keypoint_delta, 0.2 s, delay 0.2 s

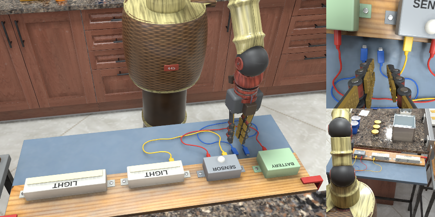R 226 713 702, 0 100 0, -96 0 -28, 23. Base. Camera 777, 0 65 76, 100 0 0

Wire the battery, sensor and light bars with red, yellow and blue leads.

R501537498501500501502501500 B500500500
